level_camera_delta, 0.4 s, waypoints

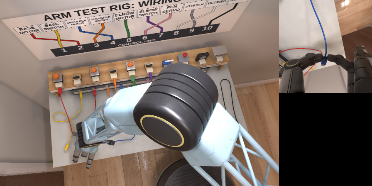R -224 1053 100, -21 98 1, -24 -5 -97, 9, tips 0 -19 158, 30 103 173, 0 14 161, -30 95 176. Base. Camera 1157, 0 96 30, 100 0 0

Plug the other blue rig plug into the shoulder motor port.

R529444582501561499491t500514492i500505497m500477485r500500500 B500500500
